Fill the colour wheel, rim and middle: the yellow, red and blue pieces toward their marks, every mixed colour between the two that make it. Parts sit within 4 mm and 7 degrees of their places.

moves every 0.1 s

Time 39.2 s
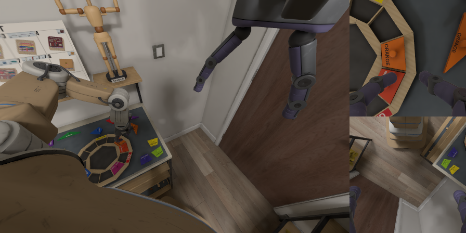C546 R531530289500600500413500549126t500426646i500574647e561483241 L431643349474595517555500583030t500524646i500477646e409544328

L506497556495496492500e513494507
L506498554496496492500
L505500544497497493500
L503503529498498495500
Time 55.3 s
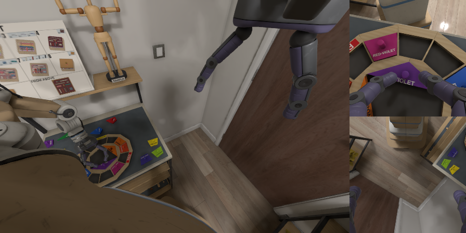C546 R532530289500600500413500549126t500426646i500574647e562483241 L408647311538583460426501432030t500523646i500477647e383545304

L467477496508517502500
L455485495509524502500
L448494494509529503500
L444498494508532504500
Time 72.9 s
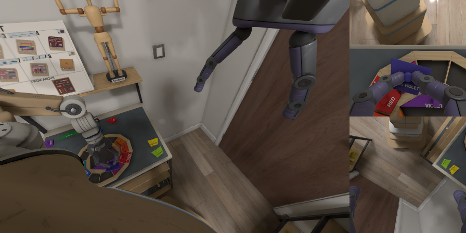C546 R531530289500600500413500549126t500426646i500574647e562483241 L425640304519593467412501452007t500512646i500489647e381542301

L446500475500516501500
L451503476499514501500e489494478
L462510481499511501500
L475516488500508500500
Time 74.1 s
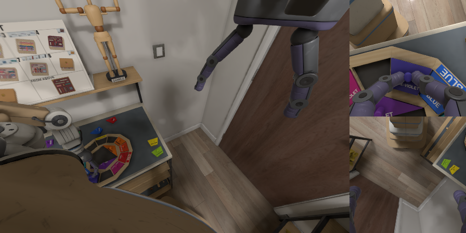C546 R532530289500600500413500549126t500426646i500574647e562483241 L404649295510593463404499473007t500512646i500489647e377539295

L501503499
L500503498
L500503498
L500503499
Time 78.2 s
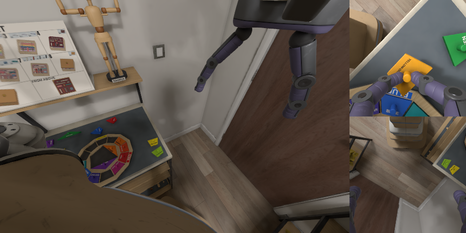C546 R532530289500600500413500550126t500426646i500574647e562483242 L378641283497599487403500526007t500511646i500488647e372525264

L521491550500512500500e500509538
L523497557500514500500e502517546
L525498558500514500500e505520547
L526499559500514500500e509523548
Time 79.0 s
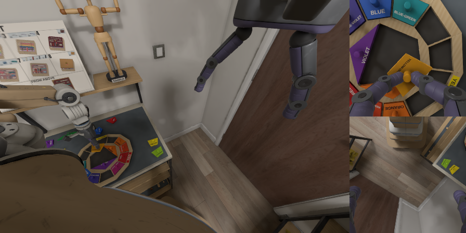C546 R532530289500600500413500549126t500426646i500574647e562483241 L399640333492599489422501563007t500511646i500488647e380540301

L523502552500513500500
L518509542501510501500
L512516528501507501500
L505516513501504501500
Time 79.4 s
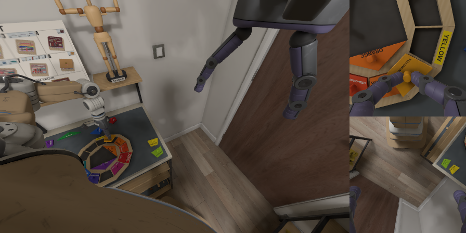C546 R531530289500600500413500549126t500426646i500574647e561482240 L406646349491599489431501573007t500511646i500488647e392548314

L502512504
hold
L500500498
hold
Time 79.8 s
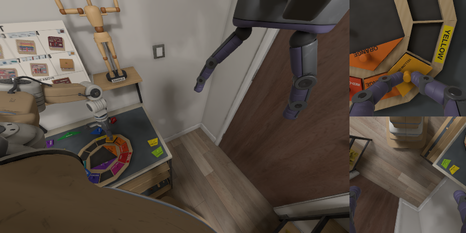C546 R531530289500600500413500549126t500426646i500574647e561482240 L406648350490599490432500573007t500511646i500488647e394550316

hold
L500500499500500499500
L499502500500499497500
L499503499
L500503499
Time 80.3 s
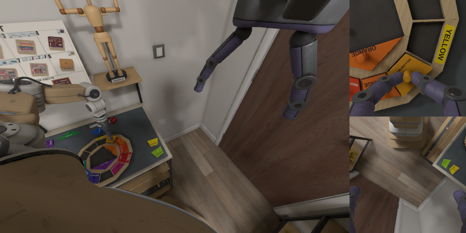C546 R531530289500600500413500549126t500426646i500574647e561482240 L405650350493599490431502573007t500511646i500488647e394550316

L501503498
L501502498
L501502498
L500502499
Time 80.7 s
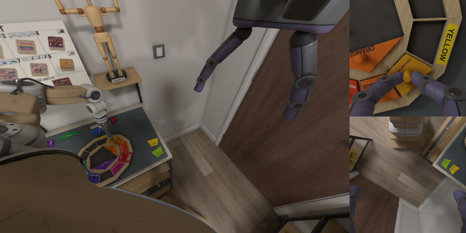C546 R531530289500600500413500549126t500426646i500574647e561482240 L405652350493599490431502572007t500511646i500488647e394551316

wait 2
L501500498t500492497i500513495
Lt500497499i500505498
Lt500501500i500499500
L500497499t500503500i500497500
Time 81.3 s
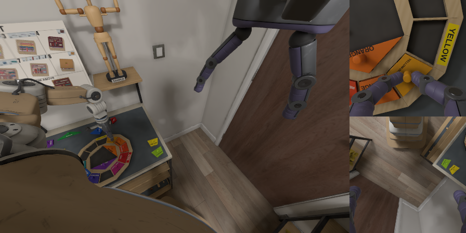C546 R531530289500600500413500550126t500426646i500574647e561483241 L405652350493599490431502572009t500512646i500487647e394551317

L497489498500501501500t500505500i500495500
L492480498500503502500t500512500i500489500
L479476496502508504500t500509500i500491500
L466478495503513506500
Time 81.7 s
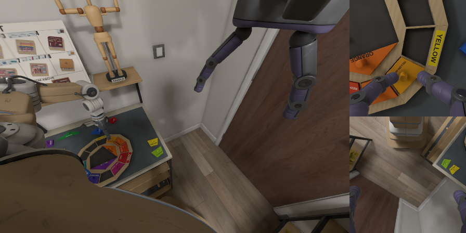C546 R531530289500600499413500549126t500426646i500574647e561482240 L401646350489599492435499576028t500523646i500478647e391548314

L453486494503518509500i500498500
L446495494503520511500
L441499493503522512500
L441499493502522513500
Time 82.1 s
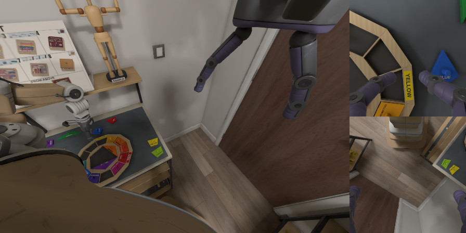C546 R531530289500600500413500549126t500426646i500574647e562483240 L378643349474597501461488591031t500524646i500476647e384543306

L441498493501521514500
L442498493500520515500
L441499493500520515500
L440499493499520516500
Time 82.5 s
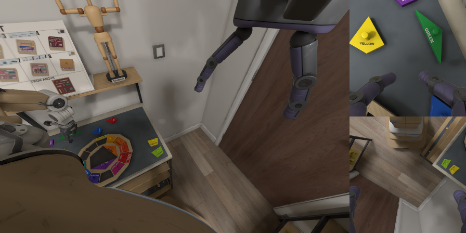C546 R532530289500600500413500549126t500426646i500574647e562483241 L352643347457589512493484598031t500524646i500476647e380540300

L441499494498520516500
L441499494497519517500
L444500494496518517500
L448500494496516516500
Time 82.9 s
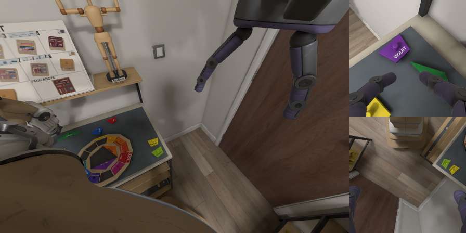C546 R532530289500600500413500549126t500426646i500574647e562483241 L326643345441578521524492597031t500524646i500476647e380542300

L459502495497512512500
L471504496498509509500
L483506497499506506500
L493506498500503503500
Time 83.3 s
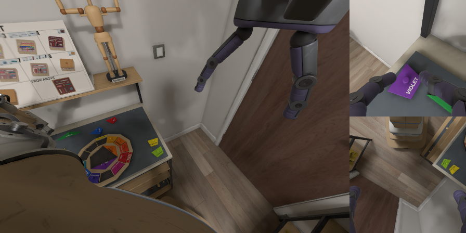C546 R532530289500600500413500549126t500426646i500574647e562483241 L312645345434570527538500592031t500524646i500476647e383549302

hold
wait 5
L501498499
hold
hold
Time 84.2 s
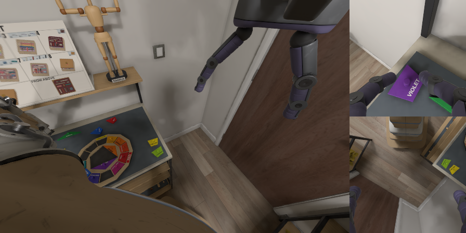C546 R532530289500600500413500549126t500426646i500574647e562483241 L312647345434570528539500592031t500524646i500476647e383551303

L501506498t500495500i500506500
L500515497
L500516497500500501500t500495500i500506500
L501512498t500495500i500506500
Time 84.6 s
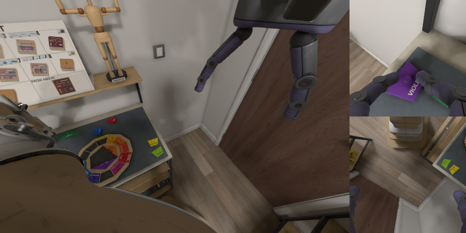C546 R532530289500600500413500549126t500426646i500574647e562483241 L311652344434569528539500592021t500519646i500482647e385557304

L501506498t500495500i500506500
L501503498t500495500i500506500
Lt500495500i500506499
Lt500495500i500503499
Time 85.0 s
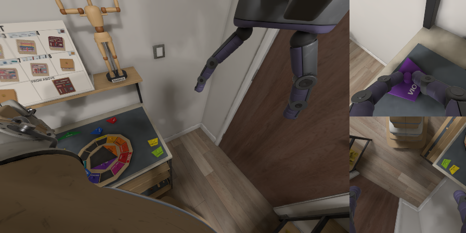C546 R532530289500600500413500549126t500426646i500574647e562483241 L311655344433569528539500592010t500513646i500487647e387561304

Lt500498499i500505498
L501496498t500494497i500511495
L503487497500499500500t500491495i500517492
L506476496500498500500t500490495
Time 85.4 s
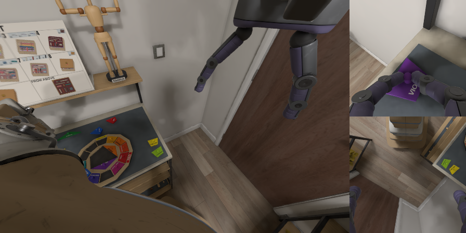C546 R532530289500600500413500549126t500426646i500574647e562483241 L312653344433569527538501592007t500512646i500488646e386558304

L516468493501494500500i500516493
L528466488500489500500
L542476483500484499500
L550490480500481499500
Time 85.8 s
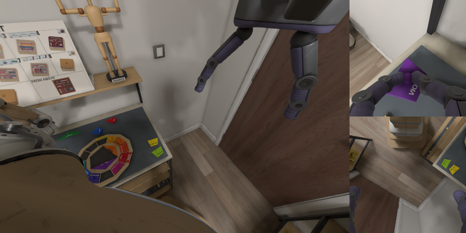C546 R532530289500600500413500549126t500426646i500574647e562483241 L322641339430569518525500597007t500512645i500489646e380543300

L557497478499478500500
L558499478499477500500
L556498479499478501500
L551498480499479501500
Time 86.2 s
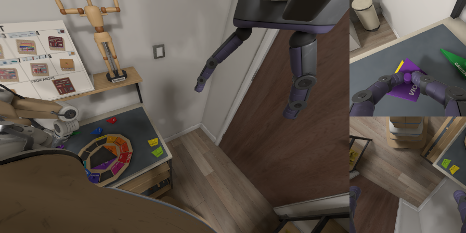C546 R532530289500600499413500549126t500426646i500574647e562483241 L346641330428570496494499600007t500512645i500489646e384547306

L538498484499484501500
L528499487499488500500e516509518
L524500489499489500500e519501522
L527498489500488501500e523495526
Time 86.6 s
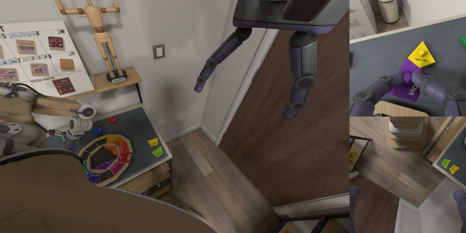C546 R532530289500600500413500549126t500426646i500574647e562483241 L360641324431570482475500597007t500512645i500489646e390550313

L536497486500485501500e528495528
L547497481499481500500e531495528
L554498477499478500500e534497527
L557498476499477500500e532499522
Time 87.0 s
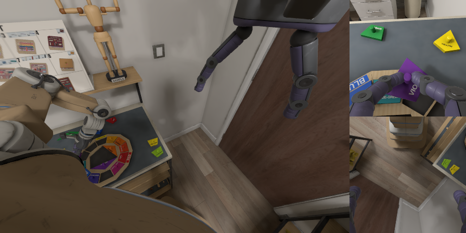C546 R532530289500600499413500550126t500426646i500574647e562482240 L378640316437569465451499587007t500512645i500489646e402547324

L558498475499476500500e528502517
L558499474499476500500e521505511
L557500475499476499500e515507507
L555502476499477499500e513507505
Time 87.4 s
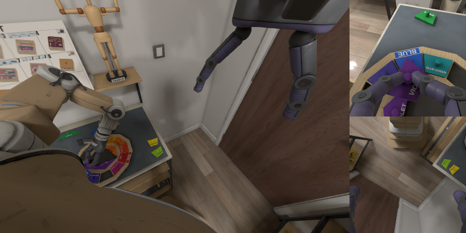C546 R531530289500600500413500550126t500426646i500574647e561482240 L403640305452569446425499566007t500512645i500489646e411548329

L546508480499481499500e514510505
L534515484499486499500
L520517490499491499500
L510514494
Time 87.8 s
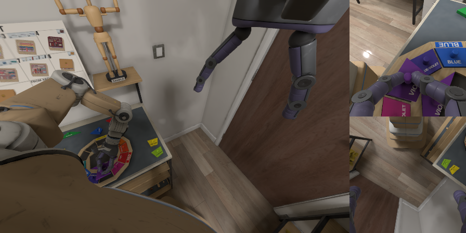C546 R531530289500600500413500550126t500426646i500574647e561482240 L417646299464569437413499549007t500512645i500489646e417553330

L503508497
hold
hold
hold
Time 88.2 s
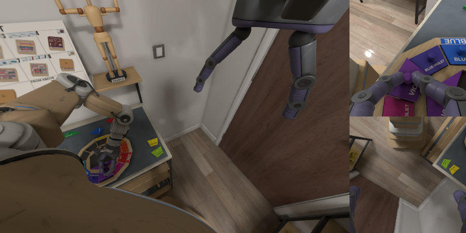C546 R531530289500600500413500549126t500426646i500574647e561482240 L418648299465569436412500548007t500512645i500489646e418555330

hold
hold
L500499498
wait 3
L500500497501502499500
L500503496501504499500
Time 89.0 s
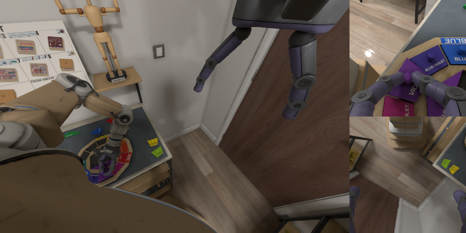C546 R531530289500600500413500549126t500426646i500574647e561482240 L418649298465569437413501549007t500512645i500489646e417555330

L500504497
L500503498
L501503499
L501503499
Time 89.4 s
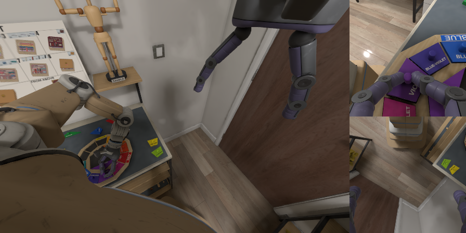C546 R531530289500600500413500549126t500426646i500574647e561482240 L418651298463569438414501551007t500512645i500489646e418556330

L500502499
L500502498
hold
Lt500489495i500515494
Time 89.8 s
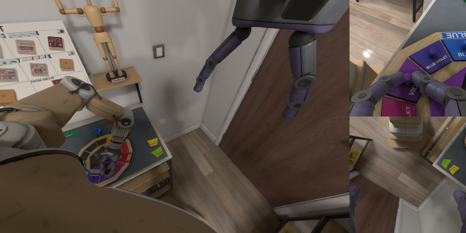C546 R531530289500600500413500549126t500426646i500574647e561483240 L418652298463569438414501551007t500512645i500489646e419557330

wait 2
L500499499t500495498i500508497
Lt500501500i500501500
Lt500502500i500498500
L501497499t500504500i500496500
L503488500502499501500t500510500i500489500
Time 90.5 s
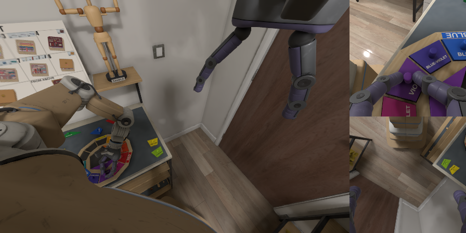C546 R531530289500600500413500550126t500426646i500574647e561483240 L418652298463570438414500551014t500516645i500485646e419557330

L508479503505496502500
L521475509511488504500
L533477516517480506500
L543485521522473508500
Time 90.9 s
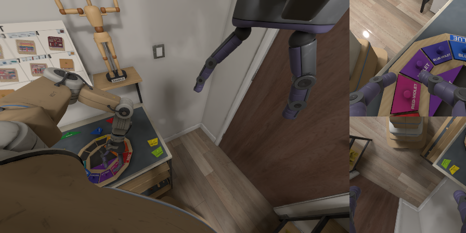C546 R531530289500600500413500549126t500426646i500574647e561482240 L429643304471579446406486530031t500524645i500477647e415550330

L550493525524467508500e507486505
L553497526524464505500e508487505
L552497526522463503500e509492505
L552497526520461501500t500500501
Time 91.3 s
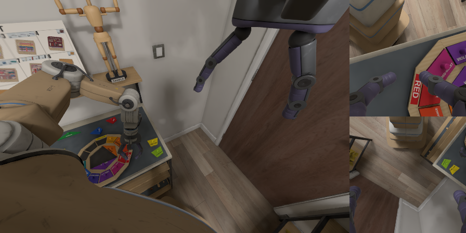C546 R531530289500600499413500550126t500426646i500574647e561483240 L452642316488593465406478472031t500524646i500476647e418545332

L551498526519461499500
L550499525517461497500
L546499522514464495500
L536501517510471495500
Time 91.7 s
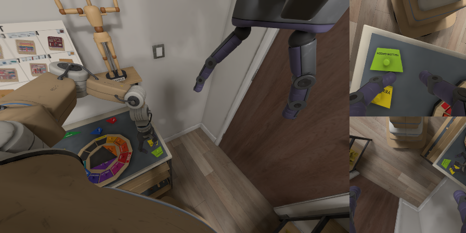C546 R531530289500600500413500550126t500426646i500574647e561482240 L473642327506599486435493424031t500524646i500476647e422546333

L526504512507479496500
L515506507504488497500
L508506503503493498500
L503503500
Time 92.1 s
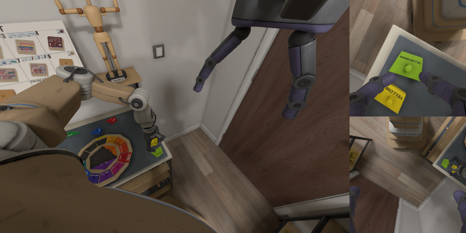C546 R531530289500600500413500550126t500426646i500574647e561482240 L479645330511599493449499414031t500524646i500476647e424549333

hold
hold
hold
L500509498500500499500t500494500i500505500
L500518497
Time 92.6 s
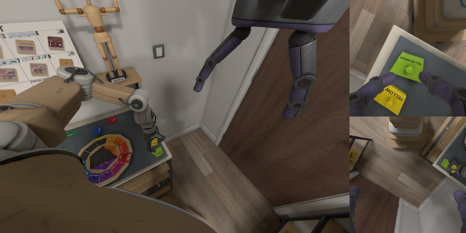C546 R531530289500600500413500549126t500426646i500574647e561482240 L479647330512599493449500414029t500522646i500477647e424551333

L500518497t500494500i500505500
L501512498t500494500i500505500
L501507498t500494500i500505500
L500503499t500494500i500505500
